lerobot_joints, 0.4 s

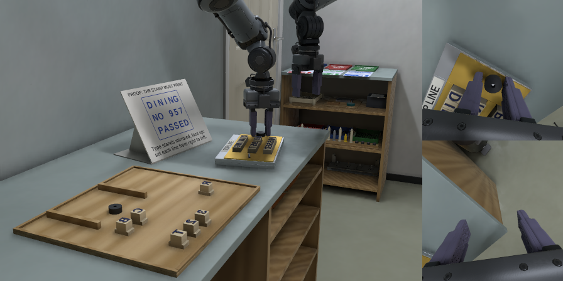R joints 31 70 -70 127 -69 -35 -8, 249 -309 113, 0 0 -100, -59 -81 0, 74. L joints 61 2 -110 85 -66 -27 -67, 313 -36 38, 0 0 -100, -86 -51 0, 32. Torso joints 579. Base. Camera -101 1183 382, 41 -87 -28, -91 -42 -1
{"right_j1.pos": 31.5, "right_j2.pos": 70.3, "right_j3.pos": -70.3, "right_j4.pos": 126.9, "right_j5.pos": -68.8, "right_j6.pos": -35.4, "right_j7.pos": -7.8, "right_grip.pos": 79, "left_j1.pos": 61.5, "left_j2.pos": 2.3, "left_j3.pos": -109.6, "left_j4.pos": 84.9, "left_j5.pos": -66.5, "left_j6.pos": -26.5, "left_j7.pos": -67.4, "left_grip.pos": 34, "t1.pos": 579.2, "forward.pos": 0.0, "left.pos": 0.0, "turn_left.pos": 0.0}

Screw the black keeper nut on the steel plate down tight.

{"right_j1.pos": 31.5, "right_j2.pos": 70.3, "right_j3.pos": -70.4, "right_j4.pos": 126.9, "right_j5.pos": -68.8, "right_j6.pos": -35.4, "right_j7.pos": -7.8, "right_grip.pos": 79, "left_j1.pos": 53.7, "left_j2.pos": 4.8, "left_j3.pos": -99.1, "left_j4.pos": 83.5, "left_j5.pos": -72.6, "left_j6.pos": -34.4, "left_j7.pos": -21.4, "left_grip.pos": 34, "t1.pos": 579.2, "forward.pos": 0.0, "left.pos": 0.1, "turn_left.pos": 0.0}
